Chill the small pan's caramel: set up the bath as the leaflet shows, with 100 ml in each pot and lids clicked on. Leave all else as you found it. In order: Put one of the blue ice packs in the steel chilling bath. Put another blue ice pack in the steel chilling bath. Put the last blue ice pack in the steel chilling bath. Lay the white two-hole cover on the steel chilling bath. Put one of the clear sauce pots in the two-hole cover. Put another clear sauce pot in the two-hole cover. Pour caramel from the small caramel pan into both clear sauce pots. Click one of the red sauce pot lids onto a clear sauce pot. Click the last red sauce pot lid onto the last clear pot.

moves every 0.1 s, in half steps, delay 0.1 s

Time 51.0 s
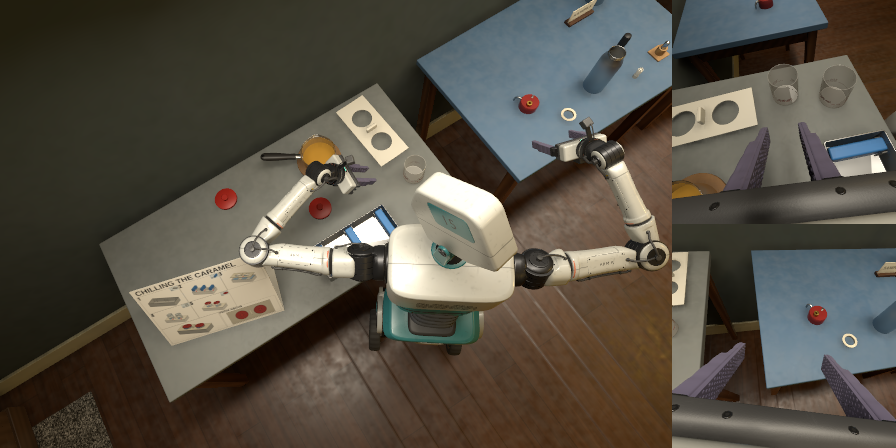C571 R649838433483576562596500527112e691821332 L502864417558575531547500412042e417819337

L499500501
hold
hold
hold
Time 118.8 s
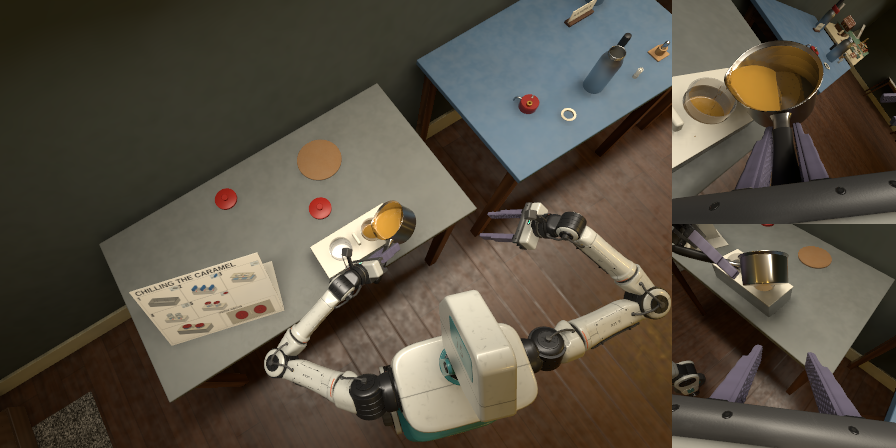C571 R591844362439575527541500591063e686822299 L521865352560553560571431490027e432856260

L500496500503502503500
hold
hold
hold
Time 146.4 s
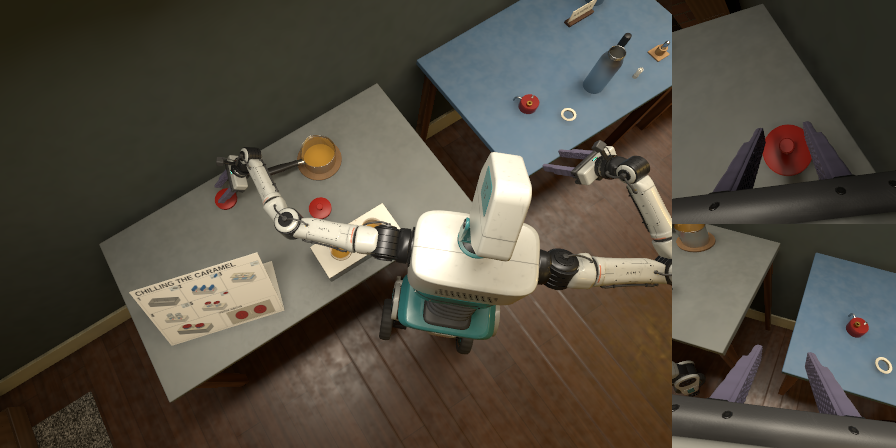C571 R649844417456575550575500566063e709822320 L358892415436574481471500596056e439834364

hold
hold
hold
L498500498
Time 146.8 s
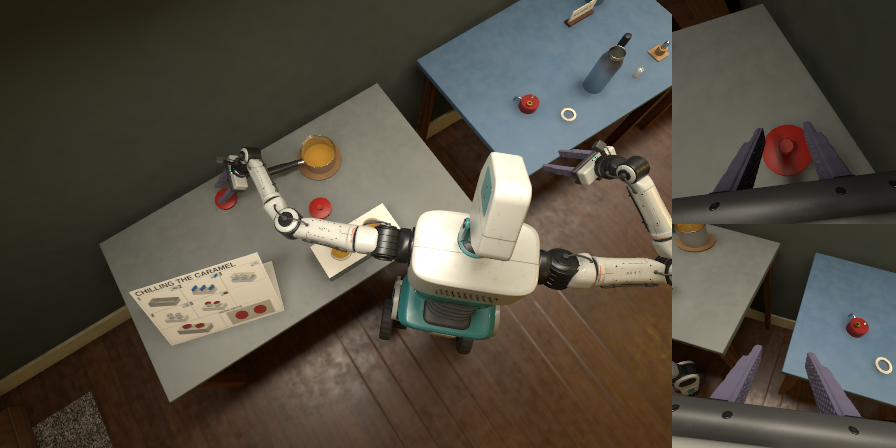C571 R649844417456575550575500566063e709822320 L358892416436574481472500596056e439834364

hold
L500500498
hold
hold
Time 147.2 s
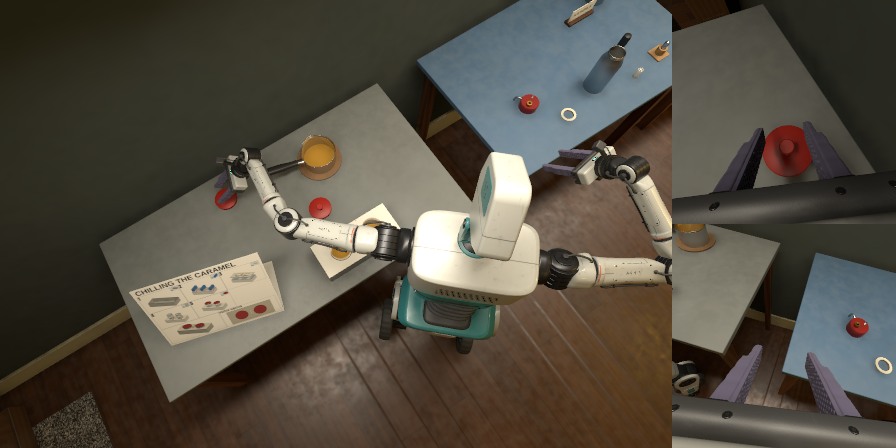C571 R649844417456575550575500566063e709822320 L357892415436574481472500596056e439834364

L502518502
L504534501
L504542501
L502538500500498500460
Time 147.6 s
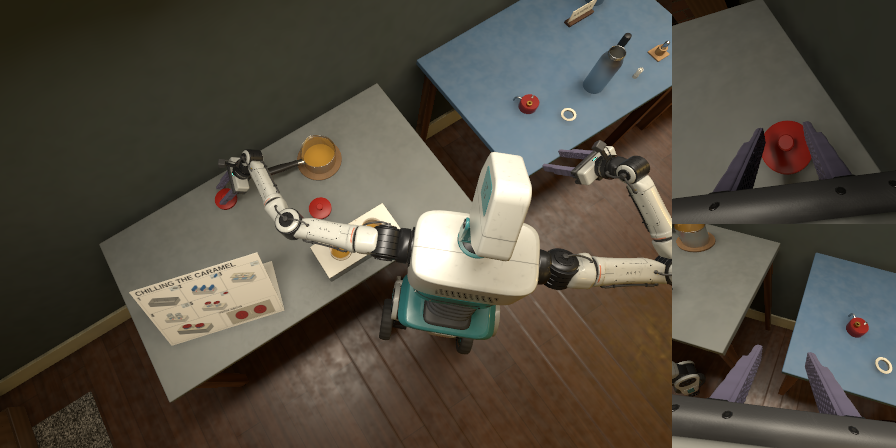C571 R649844417456575550575500566063e709822320 L358897415436574481472500596056e439836364

L502528500500498500460
L502514500500500500460
L502506500500500500460
L500502500500500500475
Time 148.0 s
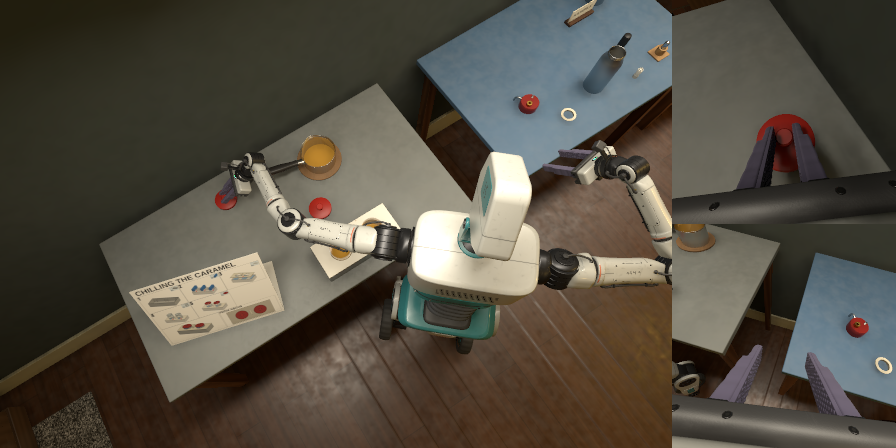C571 R649844417456575550575500566063e709822320 L358902415436574481471500596024e440840365

hold
hold
hold
hold
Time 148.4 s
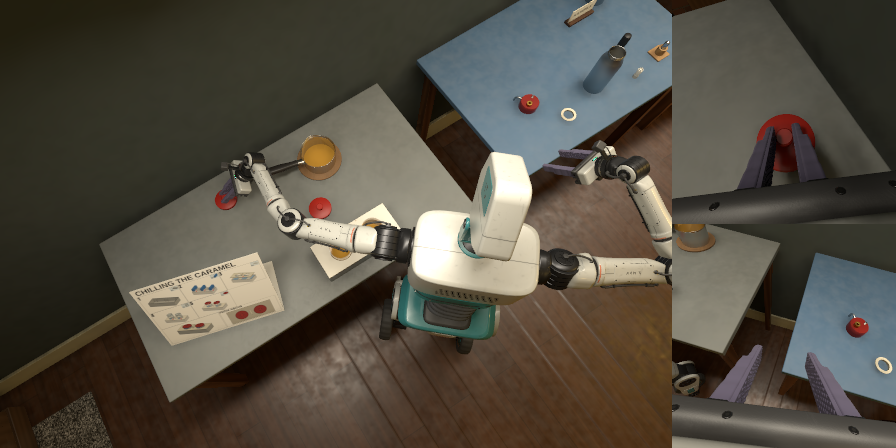C571 R649844417456575550575500566063e709822320 L358902415436574480471500596024e441840366

L503456505
L506412511500502500500
L510394518500508500500
L519402529500512500500
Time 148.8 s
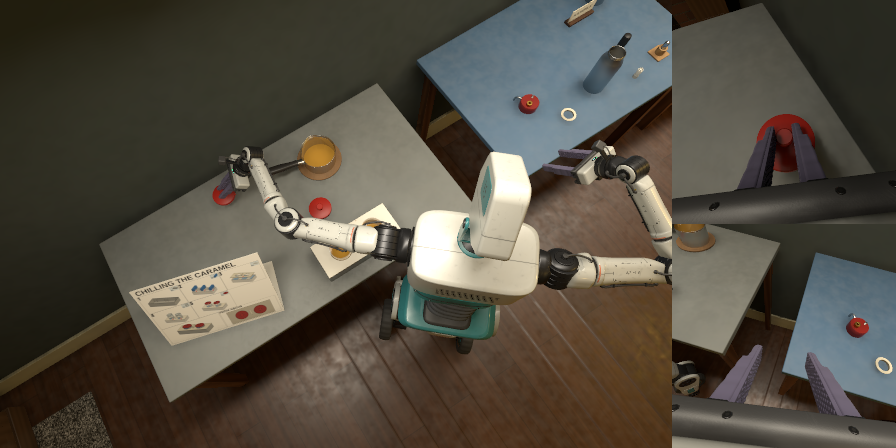C571 R649844417456575550575500566063e709822320 L359890417436574481472500596024e439835364

L522402536500514500500
L523400540500514500500
L523398540500514500500
L525402540500514500500
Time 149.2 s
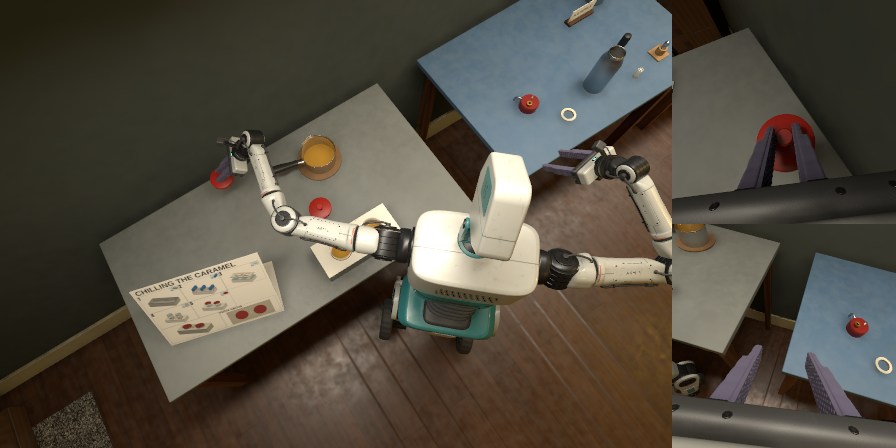C571 R649844417456575550575500566063e709822320 L364868425434574488483500598024e438827364

L523402540500514500500
L523402540500514500500
L523400542500514502500
L523398542498514502500
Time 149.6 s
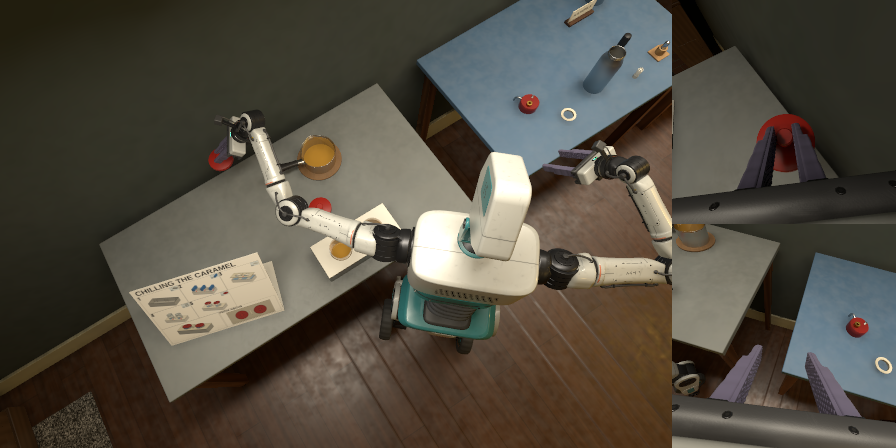C571 R649844417456575550575500566063e709822320 L369847433434575496493500600024e441829373

L525398542498514502500
L525404540500514502500
L513440524
L504478507
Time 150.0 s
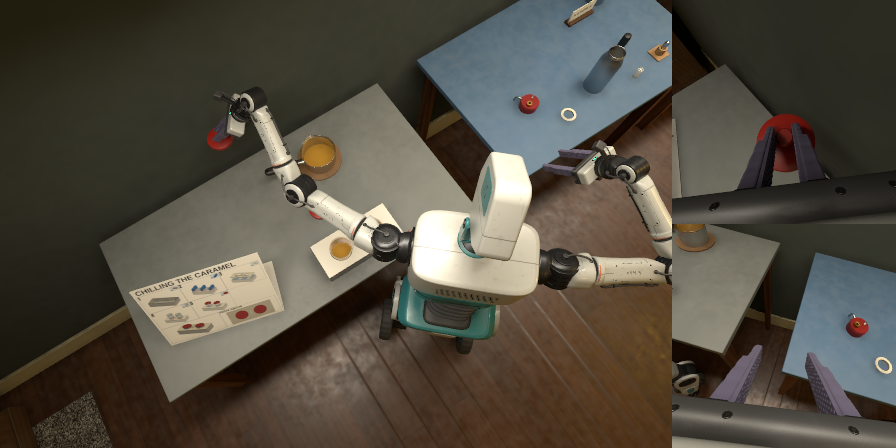C571 R649844417456575550575500566063e709822320 L375826442434575502504500600024e448821386

hold
hold
hold
hold
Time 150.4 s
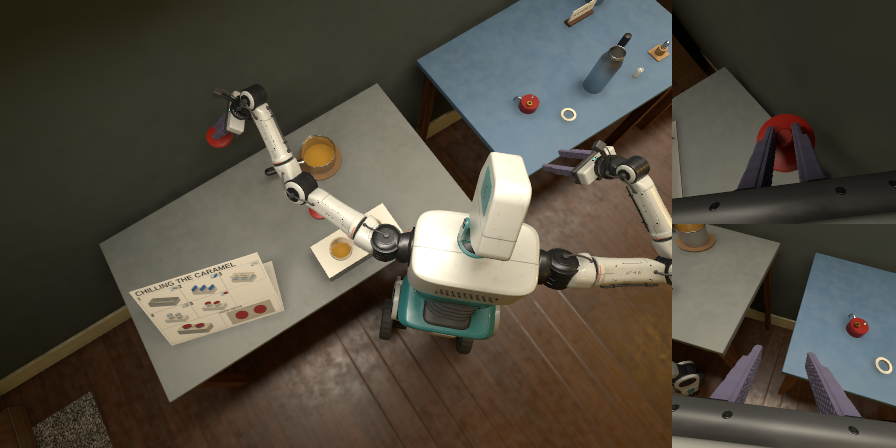C571 R649844417456575550575500566063e709822320 L375825442433574502503500600024e449820388

B497500503
B489500511
B477500523
R497498496 L496500493 B465499536
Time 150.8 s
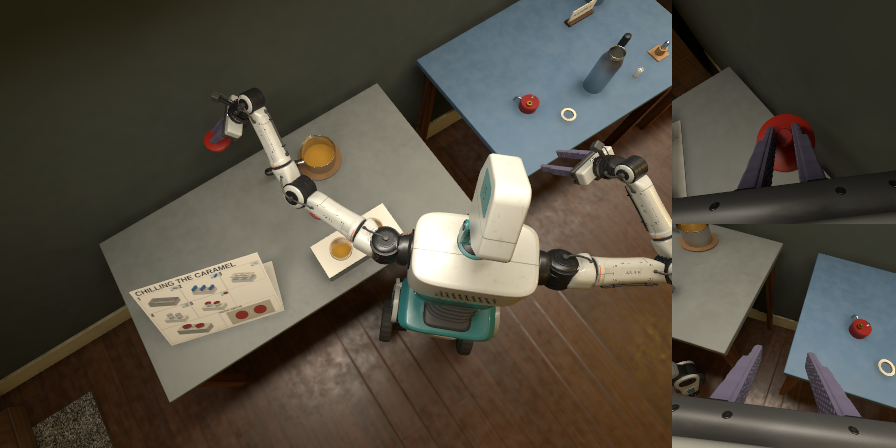C571 R646844416455575549574500567063e708822320 L372825435433574500501501600024e448820384

B455498546
R498498498 L497498494 B447497555
L500498498 B441497561
B437496566
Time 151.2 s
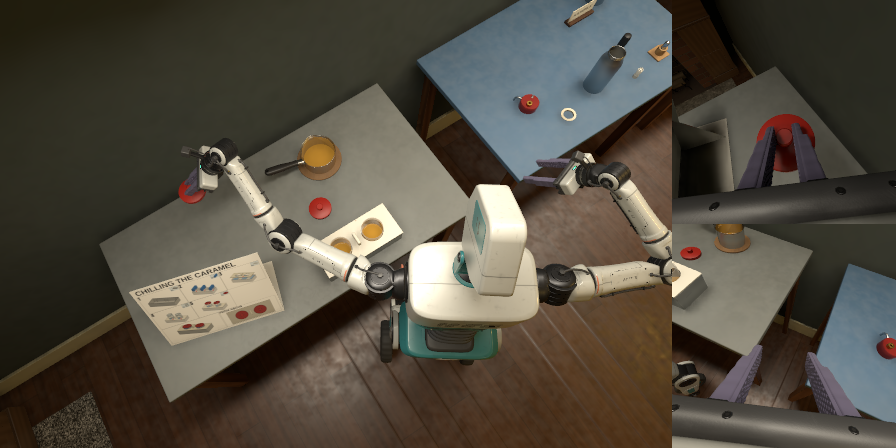C571 R629844406448575542563500578063e705822321 L354825384434574491486500599024e438820349

R500498498 L500500496 B435496567
B436496567
L502498500 B439496564
B444497558
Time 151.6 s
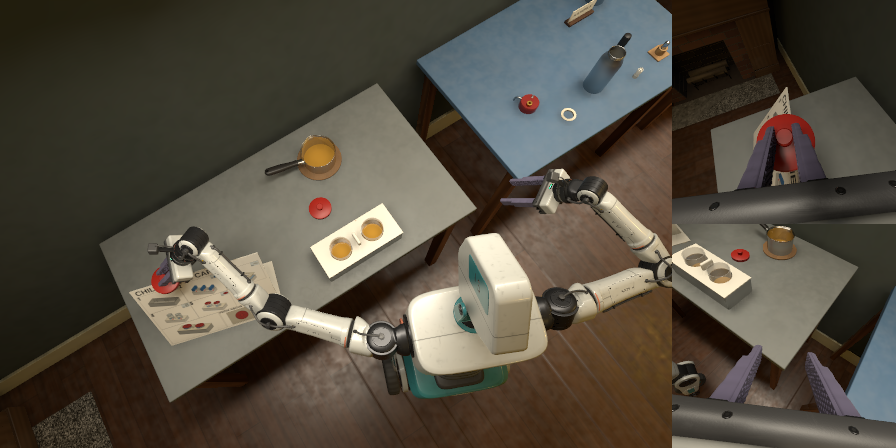C571 R608844387441575531546500589063e700822320 L344825310437574478467500594024e432820294

B451497551
B461498542
R501502502 L500500506 B471499531
L500500508 B482500519
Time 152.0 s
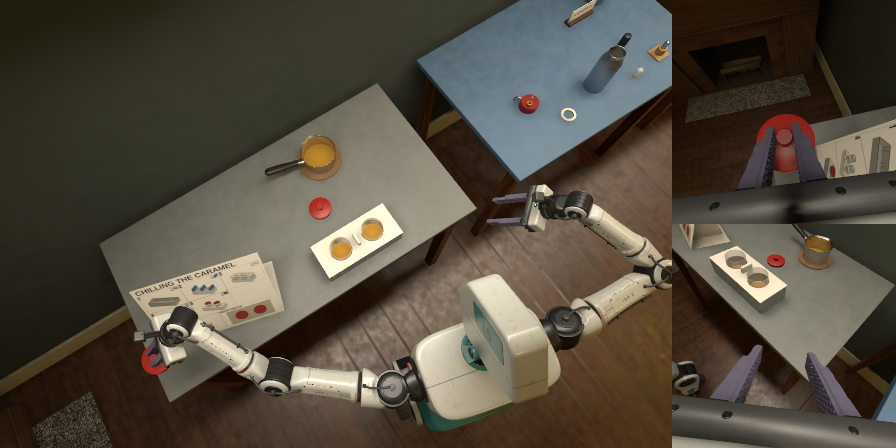C571 R596843372437575522533500594063e696822319 L346825257441575469453499589024e436820250

R501502503
L500500506
hold
hold
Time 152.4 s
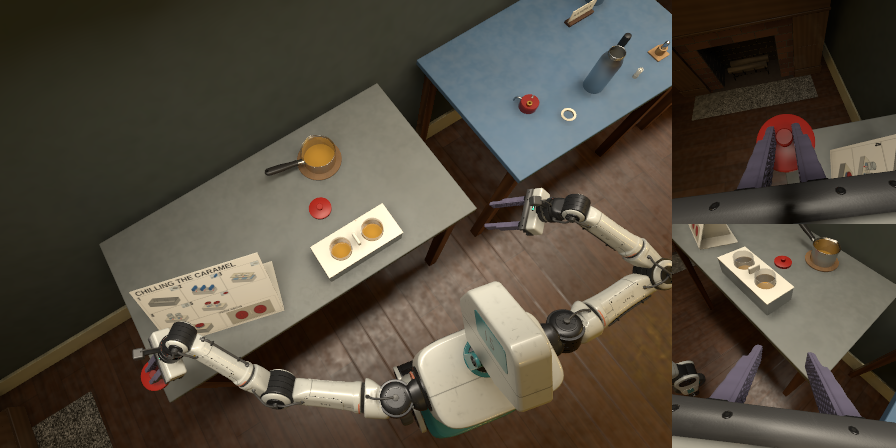C571 R594844370437575520531500595063e695822318 L346825251442574467451500587024e438820242

hold
hold
L499500502500502500500
hold
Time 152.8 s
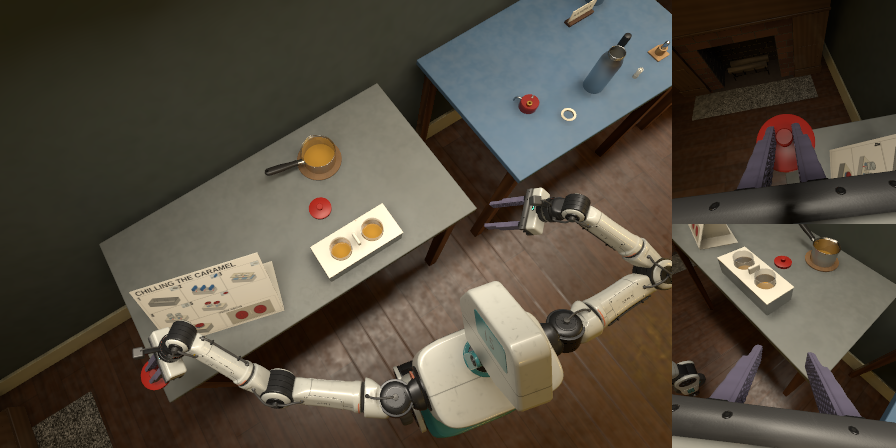C571 R594844370437575520531500595063e695822318 L346825251442574468452500587024e438820243

hold
L534510524500514500500
L567520550500526500500
L584524558500532500500
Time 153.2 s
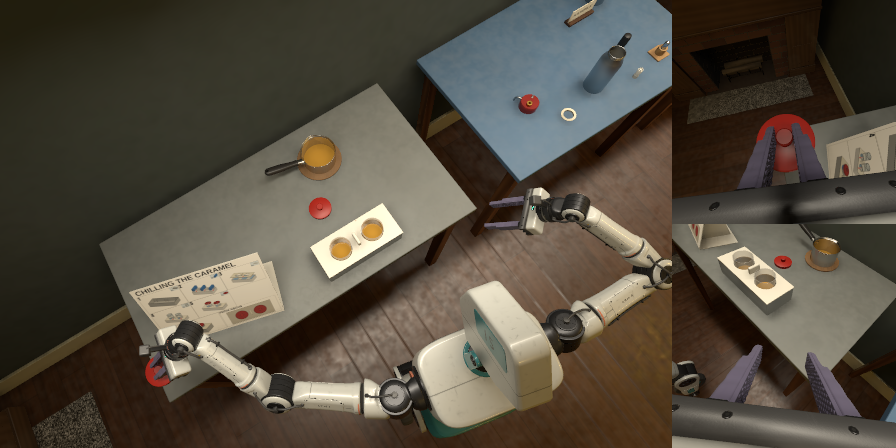C571 R594844370437575520531500595063e695822318 L351827255439574472458500591024e438823239

L587526561501534496500
L588526564501534496500
L588526564501534498500e514462422
L588524564501534498500e519418412
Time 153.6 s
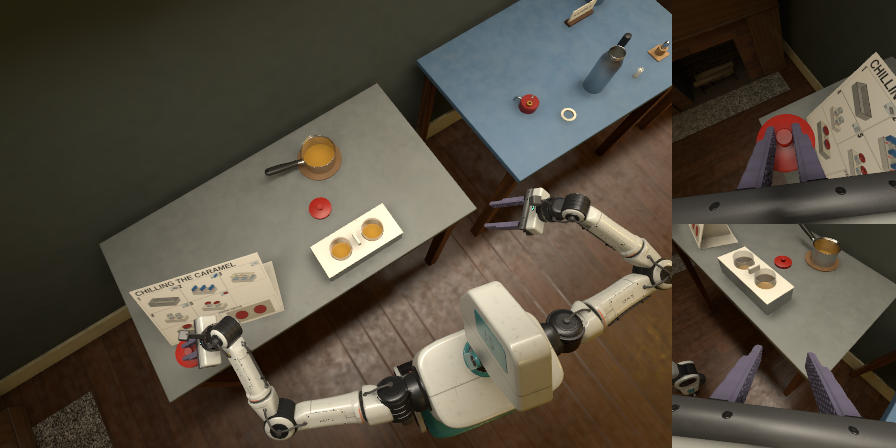C571 R594844370437575520531500595063e695822318 L369832268433573488482500598024e439827223

L592526565501534496500e524406430
L592528565502534494500e521436452
L590530564501536496500
L590528564501536498500
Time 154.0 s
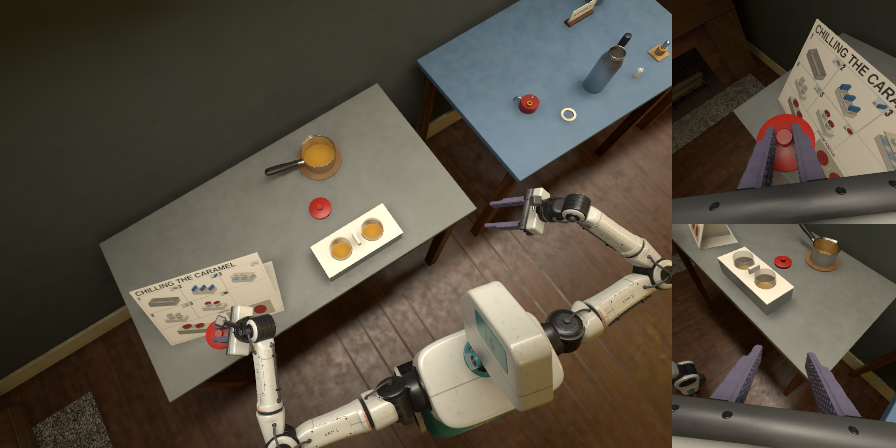C571 R594844370437575520531500595063e695822318 L388837282433574504507500600024e443812209

L590526564501534498500
L590524564501534498500
L590524564501534498500
L590524564501534498500
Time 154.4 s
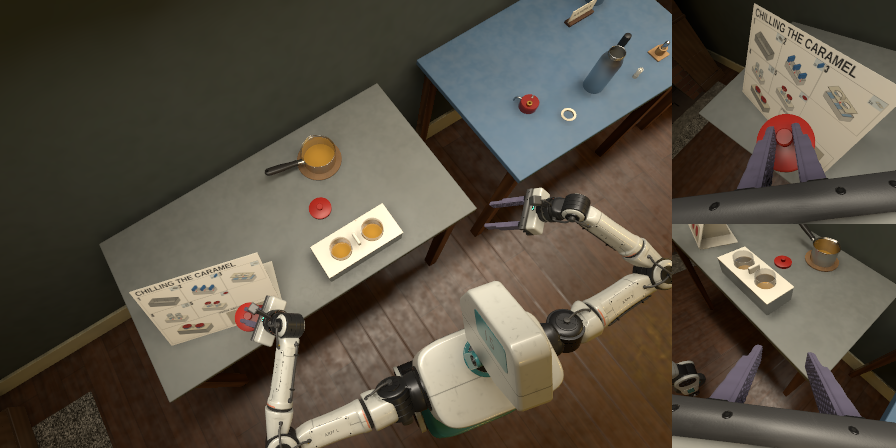C571 R594844370437575520531500595063e695822318 L408843296436574521532501595024e444812208

L590524564501534498500
L590526564500534500500
L591524562500534500500
L591524562500534500500
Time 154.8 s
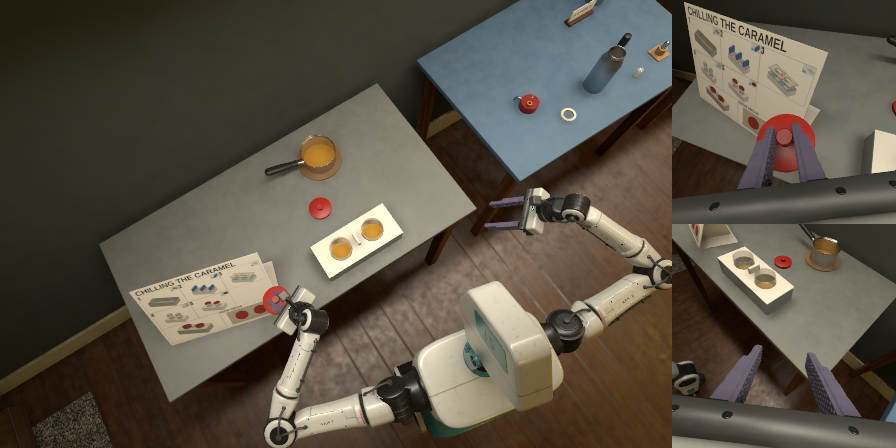C571 R594844370437575520531500595063e695822318 L428848310444574537555500583024e440825218

L591524562500534500500
L591526562501534498500
L591526561501534498500
L593524561500534500500
